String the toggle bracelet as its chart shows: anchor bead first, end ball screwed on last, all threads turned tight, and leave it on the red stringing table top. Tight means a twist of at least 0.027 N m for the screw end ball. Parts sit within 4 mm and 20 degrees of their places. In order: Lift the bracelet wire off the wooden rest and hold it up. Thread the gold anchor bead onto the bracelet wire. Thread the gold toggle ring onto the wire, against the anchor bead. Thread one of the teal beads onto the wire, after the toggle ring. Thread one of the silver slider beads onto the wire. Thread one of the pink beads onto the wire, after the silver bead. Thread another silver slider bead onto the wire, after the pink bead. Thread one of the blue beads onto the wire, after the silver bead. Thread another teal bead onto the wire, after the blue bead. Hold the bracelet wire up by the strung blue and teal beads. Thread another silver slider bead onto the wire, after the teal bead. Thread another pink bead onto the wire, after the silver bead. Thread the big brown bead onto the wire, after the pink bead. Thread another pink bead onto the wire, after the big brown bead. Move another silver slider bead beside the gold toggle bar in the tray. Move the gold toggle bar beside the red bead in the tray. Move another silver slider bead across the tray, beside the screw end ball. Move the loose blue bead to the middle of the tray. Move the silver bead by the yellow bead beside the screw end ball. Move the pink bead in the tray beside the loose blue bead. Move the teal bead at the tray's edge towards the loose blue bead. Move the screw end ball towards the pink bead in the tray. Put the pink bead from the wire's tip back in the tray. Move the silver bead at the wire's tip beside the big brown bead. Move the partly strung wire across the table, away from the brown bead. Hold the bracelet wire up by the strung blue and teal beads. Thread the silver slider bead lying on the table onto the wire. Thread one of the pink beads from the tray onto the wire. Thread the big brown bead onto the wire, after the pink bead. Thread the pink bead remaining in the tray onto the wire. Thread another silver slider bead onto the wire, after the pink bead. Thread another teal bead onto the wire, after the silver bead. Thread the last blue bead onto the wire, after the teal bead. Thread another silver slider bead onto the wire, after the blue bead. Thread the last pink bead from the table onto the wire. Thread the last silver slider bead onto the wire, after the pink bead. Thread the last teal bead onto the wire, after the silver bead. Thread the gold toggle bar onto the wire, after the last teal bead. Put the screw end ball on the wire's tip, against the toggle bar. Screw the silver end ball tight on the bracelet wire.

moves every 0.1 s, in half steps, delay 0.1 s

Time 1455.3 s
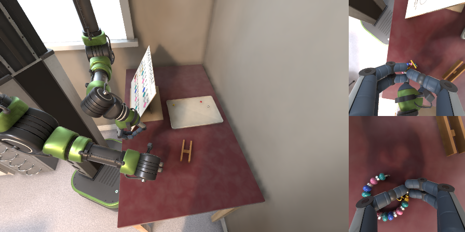C550 R480682326530590532593480469000t500492629i512505629m488510631e401595313 L458648344500600500595500530000t500508629i512493631m488495630e416598421

hold
hold
R499500498500504500500t500501500m500495497
R499500498500508500500
R497500497500514500500
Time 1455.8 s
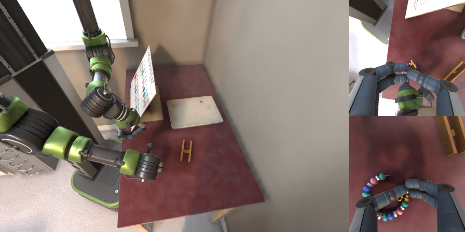C550 R480682326530590532593480469000t500492629i512505629m488510631e401595313 L458648344500600500595500530000t500508629i512493631m488495630e416598421

R498498494500518500500
R498498494500520500500
R497498493500524500500
R498498494502522499500
R496500495502522499500t500503498i500499500m500497498
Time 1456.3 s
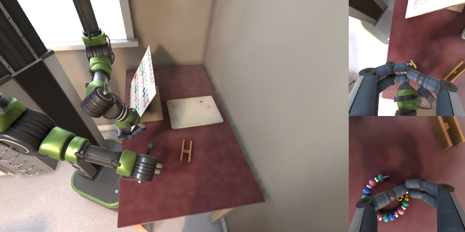C550 R480681325533590528588481457000t500492629i512505629m488510631e399596313 L458648344500600500595500530000t500508629i512493631m488495630e416598421

R496500495502516499500
R497500497500512500500
hold
hold
R498500501500502500500
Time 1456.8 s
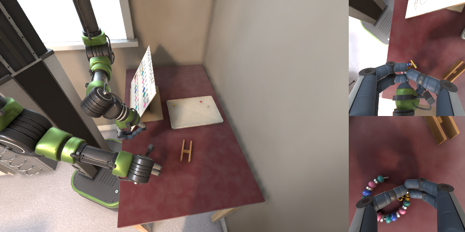C550 R480682324536590525584481449000t500493628i512505629m488510631e396596314 L458648344500600500595500530000t500508629i512493631m488495630e416598421

hold
hold
hold
Rt500501500m500498499
Rt500499500m500499500
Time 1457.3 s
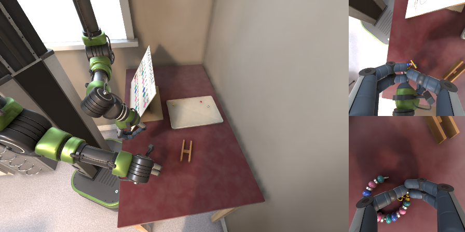C550 R480682324536590525584481449000t500493628i512505629m488510631e396596314 L458648344500600500595500530000t500508629i512493631m488495630e416598421

Rt500498500i500502500m500502500
Rt500497500i500503500m500503500
Rt500496500i500505500m500505500
R500498500t500494501i500507501m500505500
Ri500506501m500502500
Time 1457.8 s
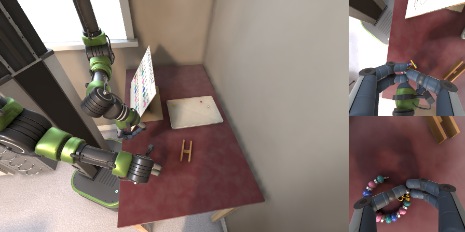C550 R480682324536590525584481449005t500489628i512508629m488514631e396596314 L458648344500600500595500530000t500508629i512493631m488495630e416598421

Rt500496501i500505501
Ri500503501m500499500
hold
R498500501497496505500
R498500501487492516500
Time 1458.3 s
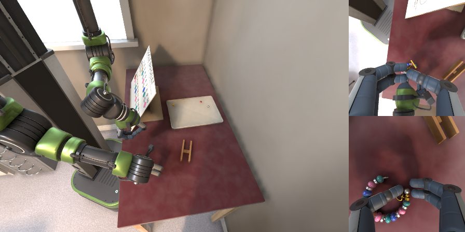C550 R480682324536590525584481449013t500485629i512514630m488515631e396596313 L458648344500600500595500530000t500508629i512493631m488495630e416598421

R497500503480488526500
R498502501474484531500
R498500501475486530500
hold
hold
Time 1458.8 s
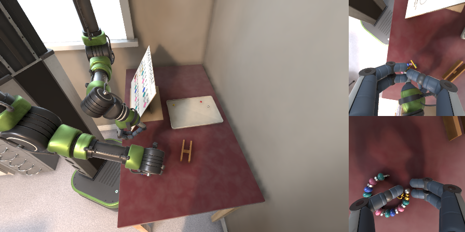C550 R480682323519597515590489458013t500485629i512514630m488515631e404594314 L458648344500600500595500530000t500508629i512493631m488495630e416598421

hold
R498498501
hold
hold
hold
R498500501
